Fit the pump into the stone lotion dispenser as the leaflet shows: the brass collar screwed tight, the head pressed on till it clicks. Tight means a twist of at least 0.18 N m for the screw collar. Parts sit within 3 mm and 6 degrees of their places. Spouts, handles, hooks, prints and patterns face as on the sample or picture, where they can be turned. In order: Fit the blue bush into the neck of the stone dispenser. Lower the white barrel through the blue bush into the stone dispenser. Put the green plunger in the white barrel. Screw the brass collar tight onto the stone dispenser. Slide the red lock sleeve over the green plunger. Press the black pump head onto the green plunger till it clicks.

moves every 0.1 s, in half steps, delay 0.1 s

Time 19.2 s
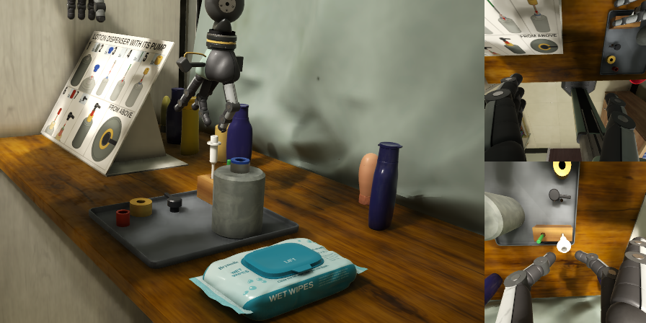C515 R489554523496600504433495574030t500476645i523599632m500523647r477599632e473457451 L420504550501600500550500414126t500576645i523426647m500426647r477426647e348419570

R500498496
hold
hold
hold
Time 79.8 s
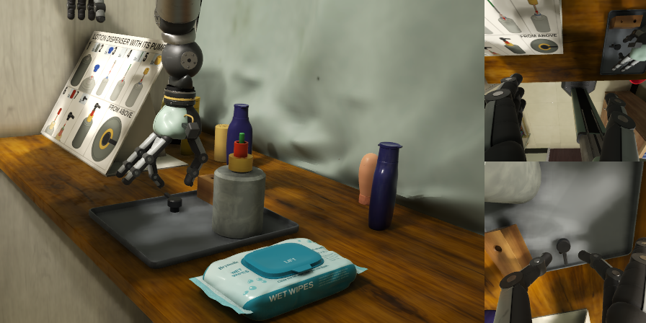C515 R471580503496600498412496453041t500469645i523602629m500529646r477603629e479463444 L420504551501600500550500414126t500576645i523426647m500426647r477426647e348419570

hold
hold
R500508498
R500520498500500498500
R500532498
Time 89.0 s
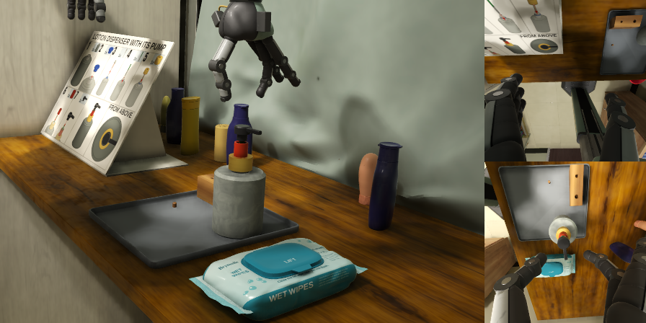C515 R502532483504600502578496562058t500461645i523603629m500537646r477601631e483441412 L420504550501600500550500414126t500576645i523426647m500426647r477426647e348419570

hold
hold
hold
hold
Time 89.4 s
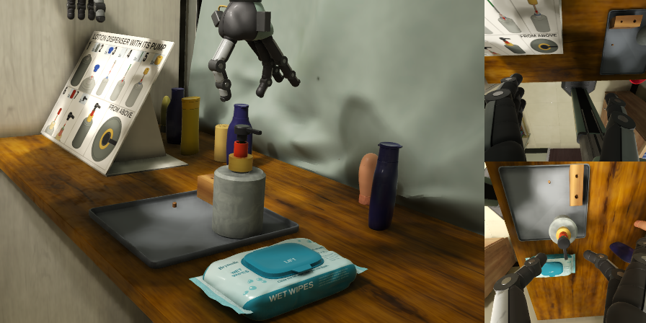C515 R502532483504600502578496562059t500461645i523603629m500537646r477601631e483441412 L420504550501600500550500414126t500576645i523426647m500426647r477426647e348419570

hold
hold
hold
hold
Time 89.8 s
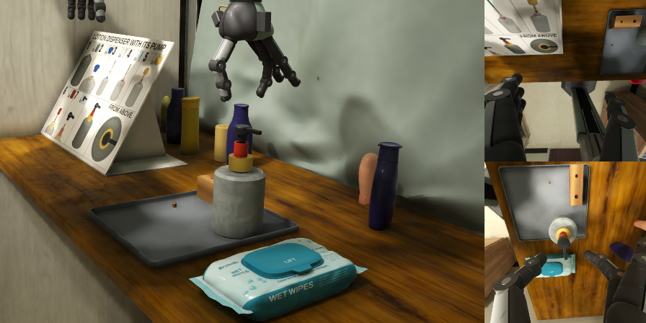C515 R502532483504600502578496562059t500461645i523603629m500537646r477601631e483441412 L420504550501600500550500414126t500576645i523426647m500426647r477426647e348419570

done
